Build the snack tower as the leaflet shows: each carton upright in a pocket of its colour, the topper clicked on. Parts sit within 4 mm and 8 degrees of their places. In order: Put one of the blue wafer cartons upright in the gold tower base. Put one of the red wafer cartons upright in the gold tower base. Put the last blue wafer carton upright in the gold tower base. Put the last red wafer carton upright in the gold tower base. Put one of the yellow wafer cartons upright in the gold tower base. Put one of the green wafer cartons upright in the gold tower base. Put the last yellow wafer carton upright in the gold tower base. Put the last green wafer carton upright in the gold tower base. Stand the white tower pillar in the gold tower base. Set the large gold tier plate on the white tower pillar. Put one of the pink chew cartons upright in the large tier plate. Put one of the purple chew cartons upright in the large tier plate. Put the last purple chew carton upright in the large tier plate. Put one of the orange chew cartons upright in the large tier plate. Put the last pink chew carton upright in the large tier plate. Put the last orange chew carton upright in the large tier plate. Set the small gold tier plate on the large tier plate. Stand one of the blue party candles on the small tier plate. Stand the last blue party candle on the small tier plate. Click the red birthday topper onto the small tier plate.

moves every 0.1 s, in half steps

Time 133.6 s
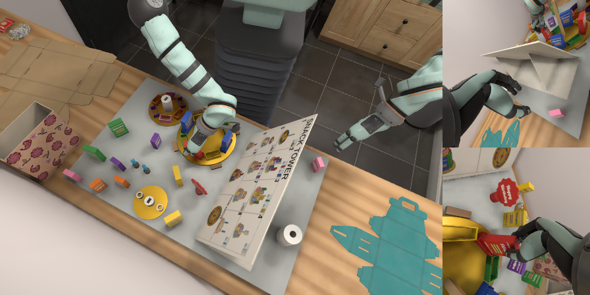C564 R486684337469590530451512413013t512524605i521549606m505550605e463598384 L594650329500600501583500556036t513485605i521437606m505436606e663590392

R519516513485500525500
R510510509490500516500
hold
hold
hold
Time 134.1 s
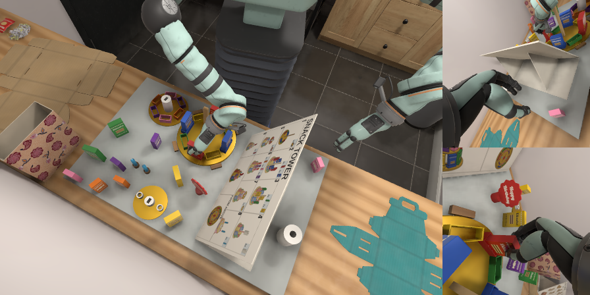C564 R488687339458588523451500413012t512524605i521549606m505550605e470601383 L594650329500600501583500556036t513485605i521437606m505436606e663590392

R497498503t503511497i498492497m500497499
Rt501504499i499497499m500499500
Rt500499500i500501500m500501500
R498496501t500499500i500502500
Rt500499500i500502500m500502500
R497492503t500498500i500502500m500503500
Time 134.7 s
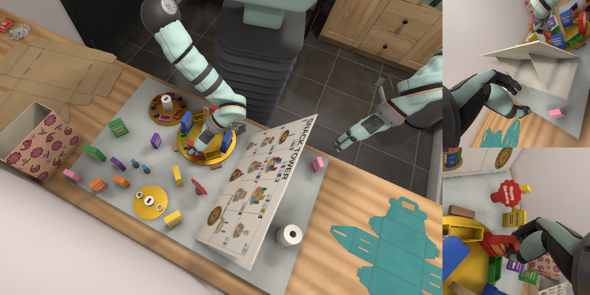C564 R488686339458588524451500413017t512522605i521551606m506552605e470601383 L594650329500600501583500556036t513485605i521437606m505436606e663590392

R499488504t500495500i500506500m500506500
R499482502t501490500i499513499m500511500
R496464499499504496500t501493500
R491446494496510493500t500497499i499507499
R482456481488520482500
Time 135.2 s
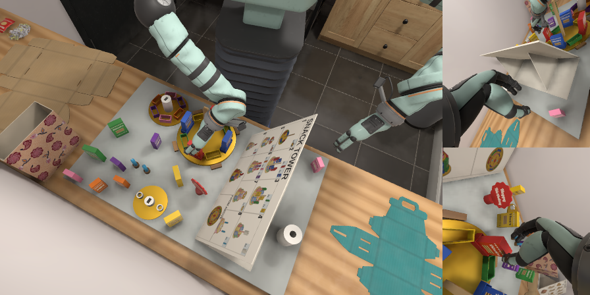C564 R488679338462589524448500415037t513514605i520563605m506563605e467595383 L594650329500600501583500556036t513485605i521437606m505436606e663590392

R475476469480530472500t500501500
R470490465477536471500
R470494463474538473500
R470494463470536473500
R472496466467536475500
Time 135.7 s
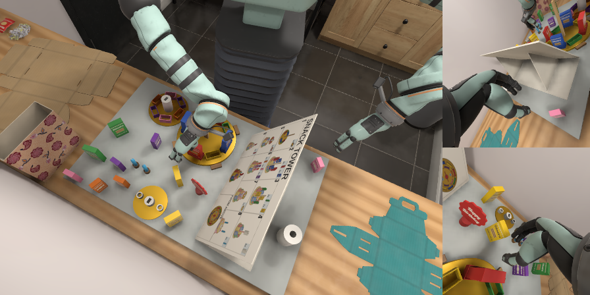C564 R482676328489599512425500434036t513515605i520564605m506564605e459594386 L594650329500600501583500556036t513485605i521437606m505436606e663590392

R473496468467536477500
R473498470468536479500
R476500473469532484500
R479504476472526489500e502510501
R488514484481518493500
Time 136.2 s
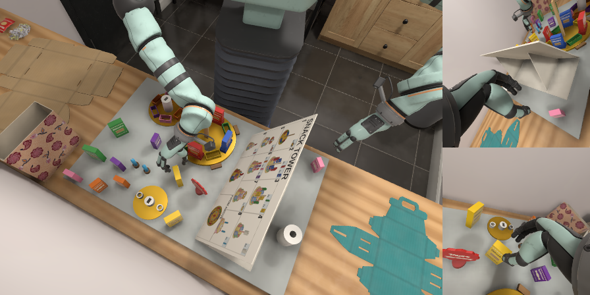C564 R476677318508598480407501463036t513515605i520564605m506564605e455597387 L594650329500600501583500556036t513485605i521437606m505436606e663590392

R495520495491508496500
R498516501496504499500
R498506501
hold
hold
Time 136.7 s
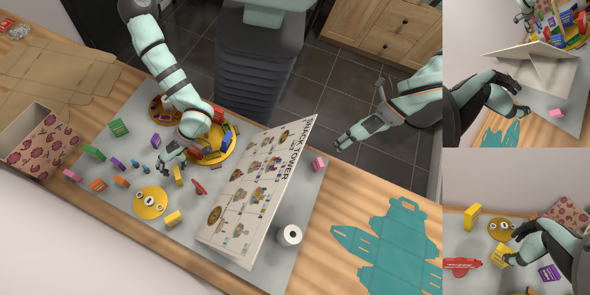C564 R475681316509597476405501467036t513515605i520564605m506564605e457600387 L594650329500600501583500556036t513485605i521437606m505436606e663590392

hold
R501508504500498500500t500505500i500496500m500495500
R501518504499498502500
R499526504t500505500i500496500m500495500
R499530504t500505500i500496500m500495500
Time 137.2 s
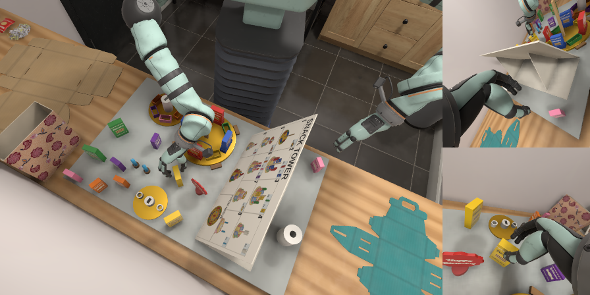C564 R475686316508597476406500467026t513520605i520560605m506558605e458603387 L594650329500600501583500556036t513485605i521437606m505436606e663590392

R499526504t500504500i500496500m500495500
R499518504498500499500t500505500i500496500m500495500
R499508502t500505500i500496500m500495500
Rt500504500i500496500m500495500
Rt500500499i500496500m499500500
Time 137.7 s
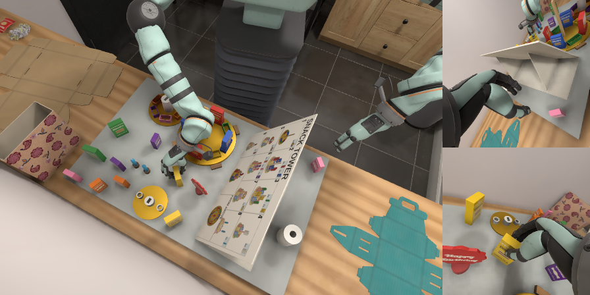C564 R475689316508597475406500467016t513525605i520554605m506552606e460607388 L594650329500600501583500556036t513485605i521437606m505436606e663590392

R497498503i500496500
Rm500501499
Rt500507499i499499500m500496499
Rt501512498i499498499m500494499
Rt501515496i499496498m500493498
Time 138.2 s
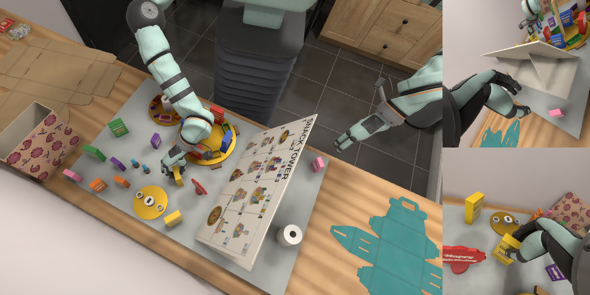C564 R475690316508597475406500467014t513526604i520552605m505552606e460607388 L594650329500600501583500556036t513485605i521437606m505436606e663590392

R499496502t501513496i499495498
R499488502i499494498m500493497
R499474504500498500500
R500450508500496500500
R501426513498492499500e469442500
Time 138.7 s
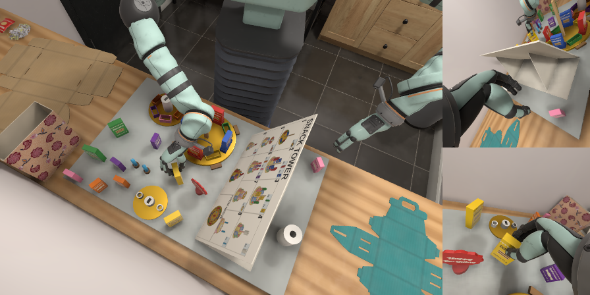C564 R476682317509596475407500464013t513527604i520552605m506552605e457603388 L594650329500600501583500556036t513485605i521437606m505436606e663590392

R503414528498482501500
R505414543497472503500
R508428556495462503500
R510446565493454502500
R510464571493452502500
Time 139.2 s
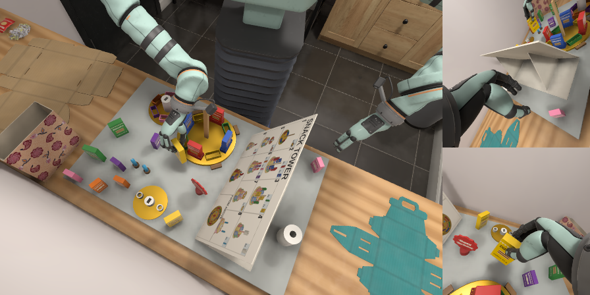C564 R478664330515595474423494436013t513527604i520552605m506552605e441586395 L594650329500600501583500556036t513485605i521437606m505436606e663590392

R512478573493450502500
R514486574494448500500e445486552
R514488574494448500500e449484553
R514488574492448498500e452486556
R514490574492448498500
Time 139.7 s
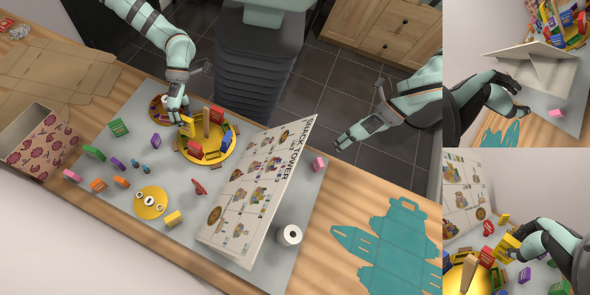C564 R482660348525594476457488410013t513527604i520552605m506552605e426581409 L594650329500600501583500556036t513485605i521437606m505436606e663590392

R514488574492448498500
R514490574493448496500t500511497m499492496
R512498573493448494500
R512506571493448494500
R513526568495450495500
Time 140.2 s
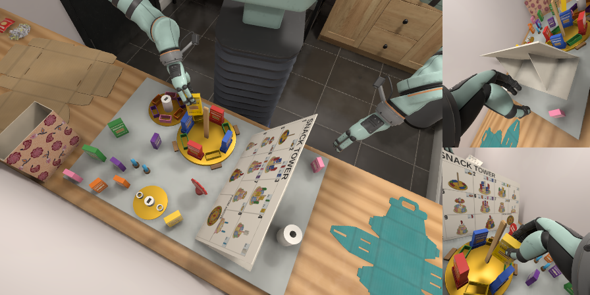C564 R486660369538591485507481402013t513526604i520552605m505551605e415581426 L594650329500600501583500556036t513485605i521437606m505436606e663590392

R511546561495456495500e485536533
R507564545497468495500
R503572530499480498500
R502562517501490498500
R502544509501496498500
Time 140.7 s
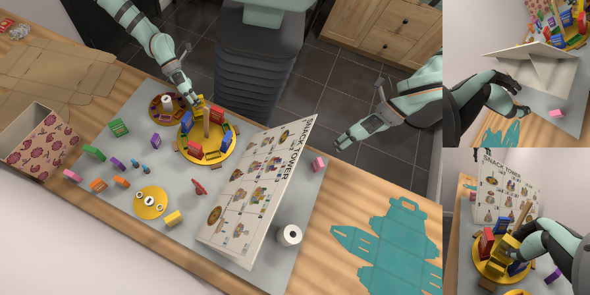C564 R488676378543590493527479406013t513526604i520552605m505551605e413595432 L594650329500600501583500556036t513485605i521437606m505436606e663590392

R501524502500498500500
R499510502
hold
hold
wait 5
R502498501
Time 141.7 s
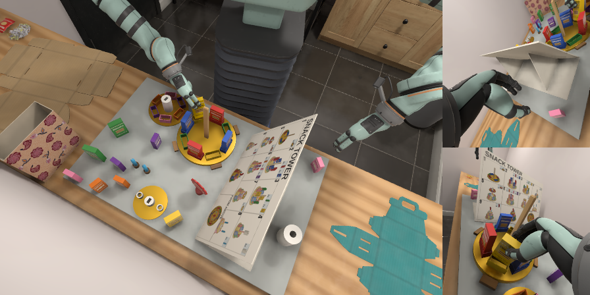C564 R488679378543590493528479406013t513526604i520552605m505551605e414598432 L594650329500600501583500556036t513485605i521437606m505436606e663590392

hold
hold
hold
R501496502497498497500
R501496502493496496500
R501502504
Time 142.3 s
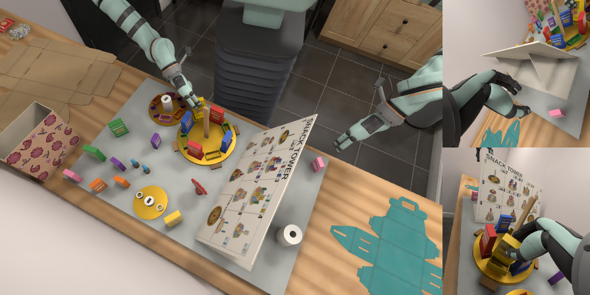C564 R488679378545589492529477407013t513526604i520552605m505551605e413600433 L594650329500600501583500556036t513485605i521437606m505436606e663590392

R499508504
R494512507i500496499
R492514508
R503514497508500510500
R518514488517500523500e535456398
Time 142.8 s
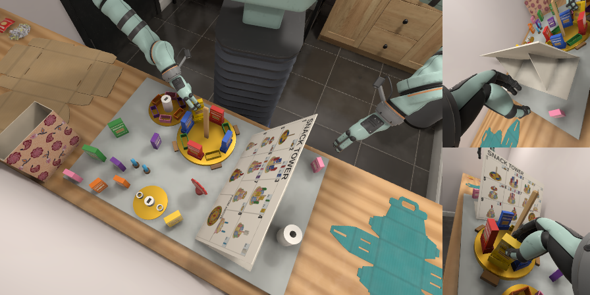C564 R488683378543590493530479407013t513526604i520552605m505551605e414602432 L594649329500600501583500557036t513485605i521437606m505436606e663590392

R521516485522500528500
R518516486520500526500
R510508492511500515500
hold
hold
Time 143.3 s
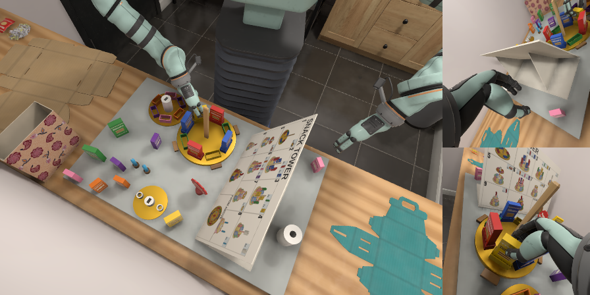C564 R491687376527596505532496405013t513526604i520552605m505551605e423593413 L594650328500600501583500556036t513485605i521437606m505436606e663590392

R499500504500500500500
Rt500509498i499497499m500495498
R500498500t500503499i500499499m500498499
R502496501t500499500i500501500m500501500
R501496502t500499500i500501500m500501500
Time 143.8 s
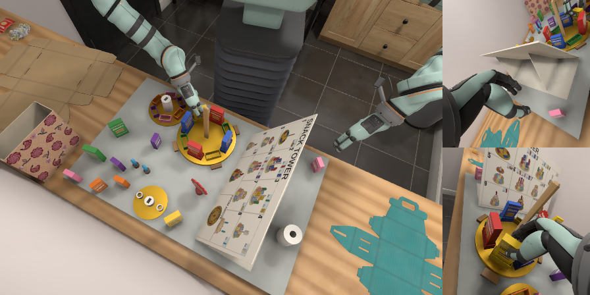C564 R491687376527596505532496405015t513524605i520552605m505552605e423593413 L594650329500600501583500556036t513485605i521437606m505436606e663590392

Rt500499500i500502500m500502500
R499494502t500498500i500503500m500502500
R499492502t500495500i500506500m500506500
R499490502t500491500i500509500m500509500
R498484501t500493500m500508500
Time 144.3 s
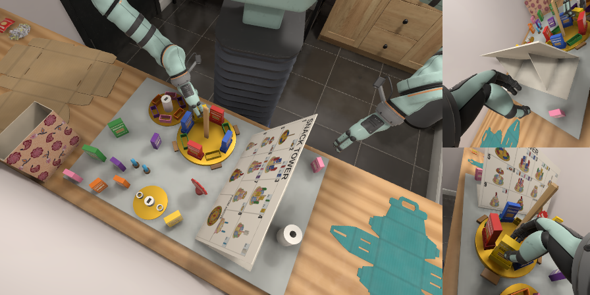C564 R491685376527596505532496405027t512519605i520559605m505558605e423592413 L594650329500600501583500556036t513485605i521437606m505436606e663590392

R492462500499498504500m500505500
R478446496498498508500
R451456491496494515500e498434508
R427476487494492523500e495446511
R413490484491490527500e496456515
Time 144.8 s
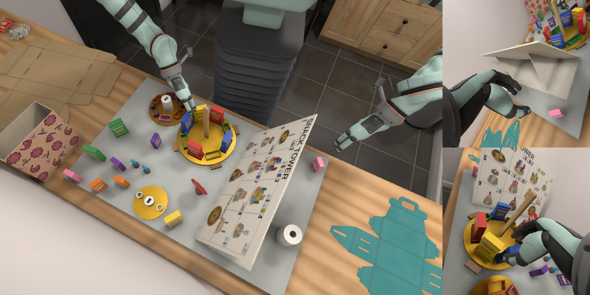C564 R480676373516599503536497407035t512515605i520563605m505563605e421579416 L594650329500600501583500556036t513485605i521437606m505436606e663590392

R411496483490490529500e493472519
R409498483490492529500e487486528
R411496483489492528500e483492533
R413498485489490528500e483496533
R411498485489490528500
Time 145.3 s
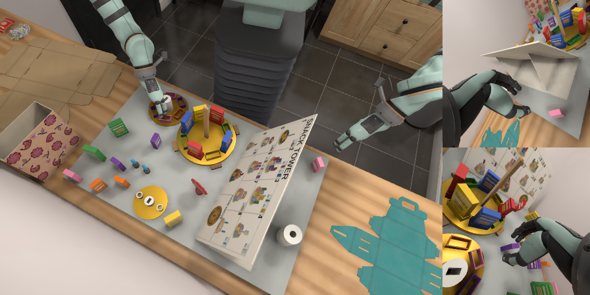C564 R455676368490599493546498411036t512515605i520563605m505563605e417575424 L594650329500600501583500556036t513485605i521437606m505436606e663590392

R411496483487492528500
R411498483487492528500
R413498485487492528500
R415498484487492526500
R423500486488492524500
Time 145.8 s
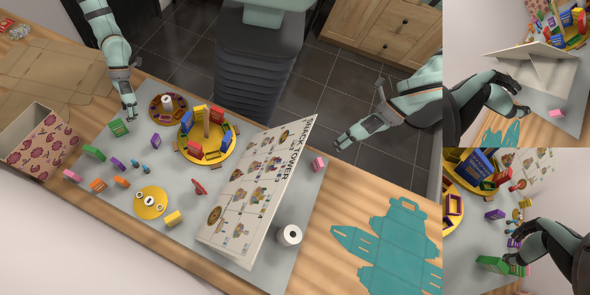C564 R432676363469593480553500415036t512515605i520563605m505563605e414576431 L594650329500600501583500556036t513485605i521437606m505436606e663590392

R435504489489494520500
R456512495493496513500e494524507
R480520499496498507500e500522494
R494516500
R500508500
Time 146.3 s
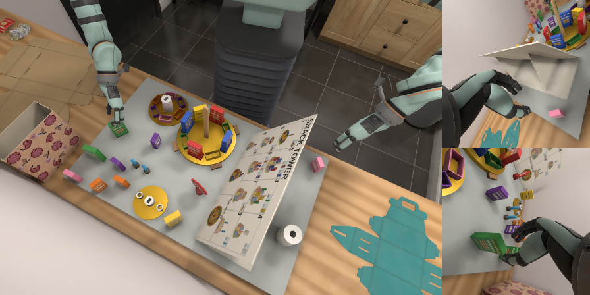C564 R419680360458587473556501417036t512515605i520563605m505563605e413582433 L594650329500600501583500556036t513485605i521437606m505436606e663590392

R502500501498500499500
hold
hold
hold
R501508502t500504500i500498500m500498500
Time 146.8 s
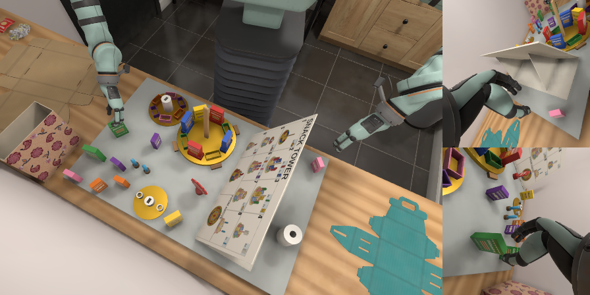C564 R419680360458587472556500417036t512515605i520563605m505563605e413582433 L594650329500600501583500556036t513485605i521437606m505436606e663590392

R501520502t500506500i500496500m500495500
R501528502t500506500
R501530504t500505500i500496500m500495500
R499526502t500505500i500496500m500495500
R501520502t500505500i500496500m500495500
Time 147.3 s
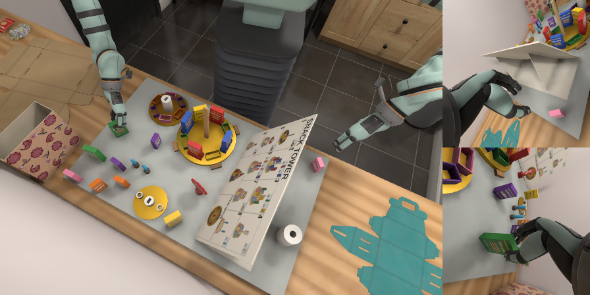C564 R419688360459587472556500417022t513523605i520558605m505557605e413589432 L594650329500600501583500556036t513485605i521437606m505436606e663590392

R501510502t500504500i500496500m500495500
Rt500505500i500496500m500495500
Rt500500499i500496501m500501500
Ri500496501m500501500
Rt500505499i499500500m500497499
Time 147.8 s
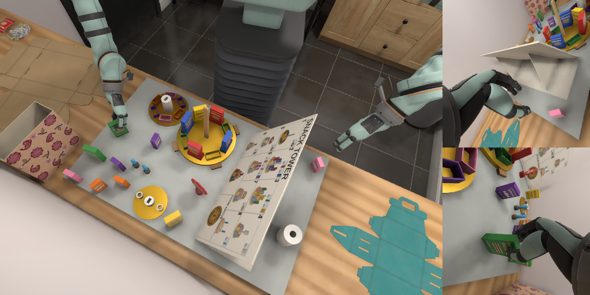C564 R419690360458587472556500417016t512524604i521553606m505554605e413591432 L594650329500600501583500556036t513485605i521437606m505436606e663590392

Rt501511498i499498499m500494499
Rt502515497i499496498m500493498
Rt501514496i499494497
R499496502m499492497
R499488502
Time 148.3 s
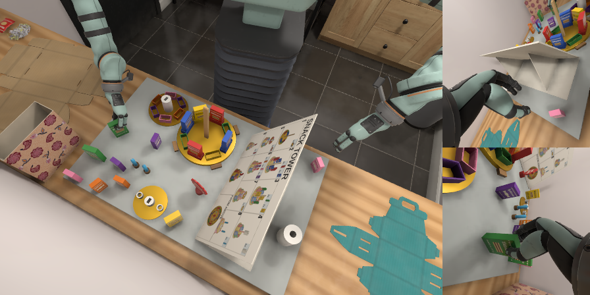C564 R419690360458587472556500417013t513528605i520553605m506553606e413591432 L594650329500600501583500556036t513485605i521437606m505436606e663590392

R504474501500502500500
R511450499500508500500i499494499
R519432497502518499500
R537434491504532499500
R551444488506548500500e524450455
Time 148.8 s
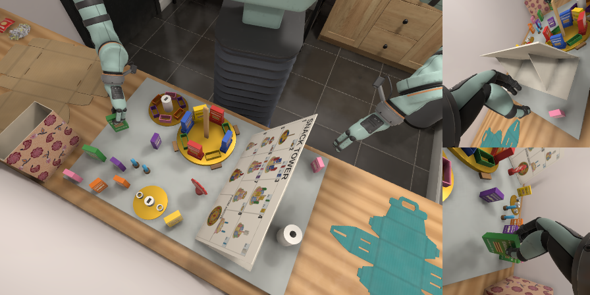C564 R424677359456587479544501410013t513527605i520553605m505552606e415578428 L594649329500600501583500557036t513485605i521437606m505436606e663590392

R559462487509556498500e526482449
R563478488509560496500e527504443
R565488488509560496500
R565492490507560496500
R565494488507562496500
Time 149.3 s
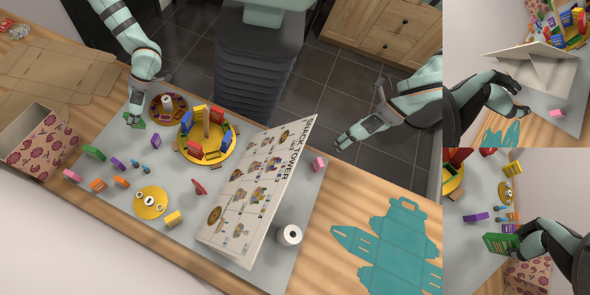C564 R440672356456589511490508401013t513527605i520553605m505552606e424577412 L594650329500600501583500556036t513485605i521437606m505436606e663590392

R565494488505562495500e563506424
R563494488506560493500e565500432
R561492487504560493500e565502441
R561492489504560493500e568502445
R560496493504560493500
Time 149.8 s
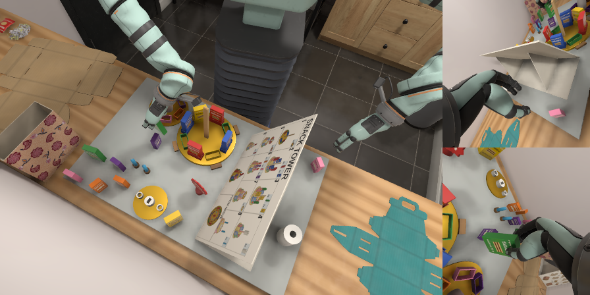C564 R457671353473590534443513419013t513527605i520553605m505552606e442578394 L594650329500600501583500557036t513485605i521437606m505436606e663590392

R558494490502560492500
R556498492501558490500
R550512492500550492500t500512496
R538524496500540494500
R523532500499524496500
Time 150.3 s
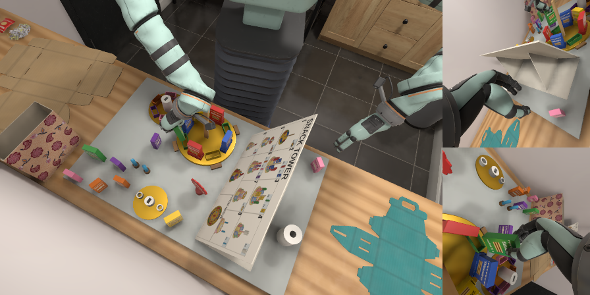C564 R474673351502590543410520462013t512527605i520553605m505552606e456582386 L594650329500600501582500557036t513485605i521437606m505436606e663590392

R510534503499510498500
R501524502
R497512503
hold
hold
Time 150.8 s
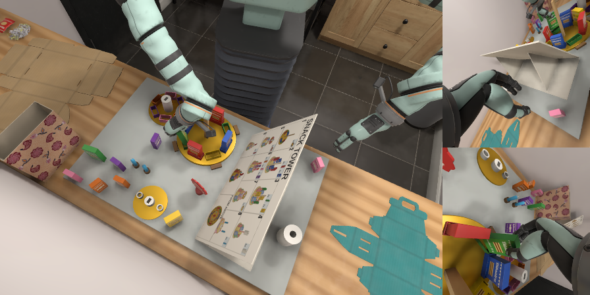C564 R475679351505591542408521466013t512527605i520553605m505552606e457587385 L594650329500600501583500556036t513485605i521437606m505436606e663590392

hold
hold
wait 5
R497498503501496498500
R497500503502492499500t499512497
R497502503
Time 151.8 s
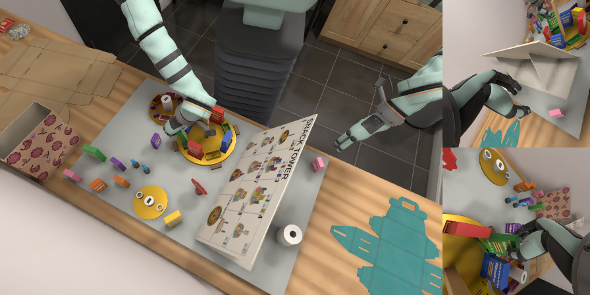C564 R475679351504590543410522463013t512527605i520553605m505552606e457587386 L594650329500600501583500556036t513485605i521437606m505436606e663590392

R497506503
R492512506
R488516507499500502500
R501518502503500513500
R519516497507500527500
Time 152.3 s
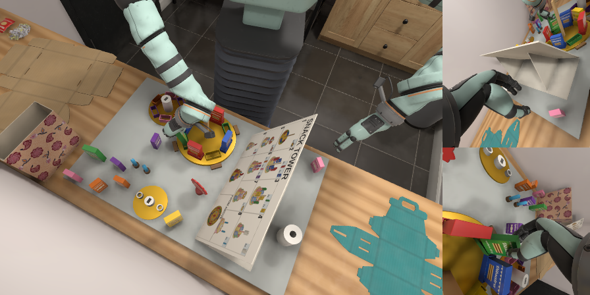C564 R474683351500590544409519463013t511527605i520552605m505552606e459590385 L594650329500600501583500557036t513485605i521437606m505436606e663590392

R526518496508500533500
R524518496507500529500
R513510499504500518500t502512496i500495498m500492496
hold
hold
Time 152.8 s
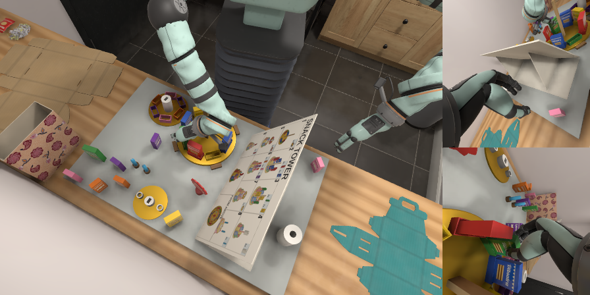C564 R479687350482585549407502464013t512526605i520552605m505552605e474598382 L595650328500600501582500557036t513485605i521437606m505436606e663590392

hold
R497498503t501510497i499497499m500495498
R499496502t500503500i500499500m500498500
Rt500499500i500501500m500501500
Rt500499500i500501500m500501500
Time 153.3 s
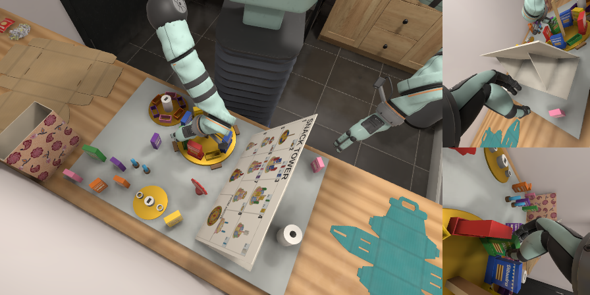C564 R478687350483586549407502464015t512525605i520553605m505552606e474597382 L594650329500600501583500556036t513485605i521437606m505436606e663591392

R497496503t500499500i500502500m500502500
R497492503t500498500i500503500m500502500
R497488503t500494499i500506500m500505499
R499480502t501490499i500510500m500509499
R499456502t501492499i500507500m500508500
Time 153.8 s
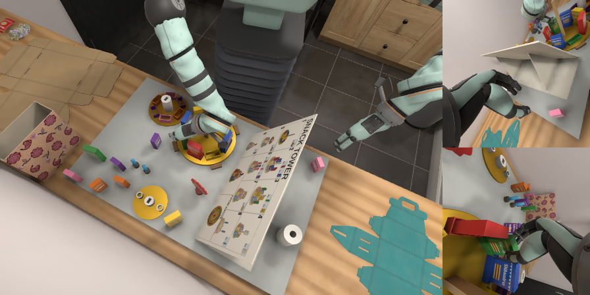C564 R478685350483586549407502463027t512519604i520560605m505558605e474595382 L594650329500600501583500556036t513485605i521437606m505436606e663590392

R499428502t501496500
R497404503
R497390503
R497384503
R497384503
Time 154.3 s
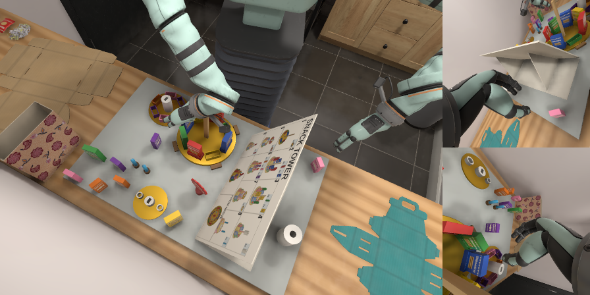C564 R478659350483586548407502463036t513515604i520563605m505563605e469574383 L594650329500600501583500556036t513485605i521437606m505436606e663590392

R498386501
R498388501e493432521
R497398503502500501500
R497412503
R498434501
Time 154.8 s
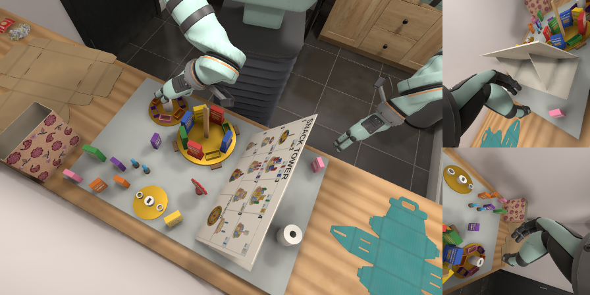C564 R478631350483586548407502463036t513515604i520563605m505563605e468554389 L594650329500600501583500556036t513485605i521437606m505436606e663590392

R498452501
R498472501
R497486503
R499494504
hold
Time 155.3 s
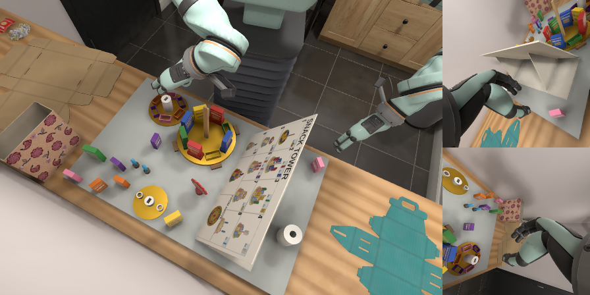C564 R478625350482586549407502463036t513515604i520563605m505563605e468550391 L594650329500600501583500556036t513485605i521437606m505436606e663590392

hold
hold
R498502501 L498502501
R498514501e521502499 L498514501e499522498
R498532501e533508500 L499530502e501542498
R499544502e532522498 L499544502e501558496
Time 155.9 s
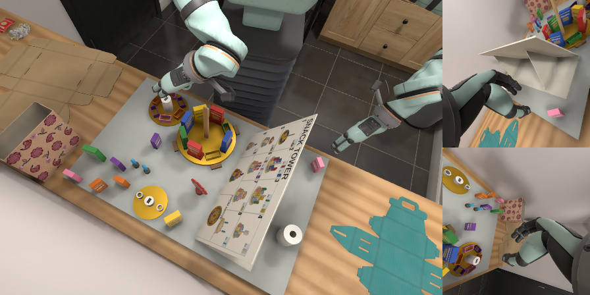C564 R478629350483585549407502463036t513515604i520563605m505563605e472551391 L594654329500600501583500557036t513485605i521437606m505436606e663595392

R499550502e526530494 L499550502e501562496
R498546501e520530495 L498546501e501556496
R496536501501500498500e516528496 L497536503e501546496
R497532503e514528495 L497532503e501542496
R498532506500500500500e514528495 L499532504e501542496
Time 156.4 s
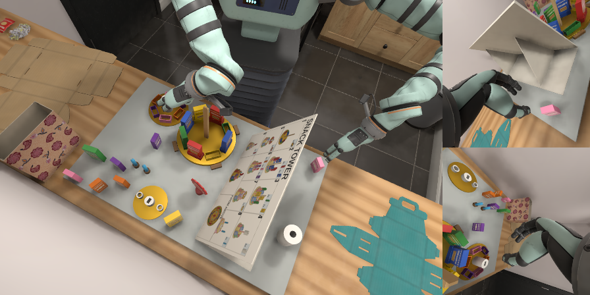C564 R478642350483585549407503463036t513515604i520563605m505563605e477558390 L594667328500600501583500556036t513485605i521437606m505436606e664609391

R499532504e516526496 L499532504e501542496
R499522504e516520500 L499522504e503536497
Re515510504 Le503524497
hold
hold
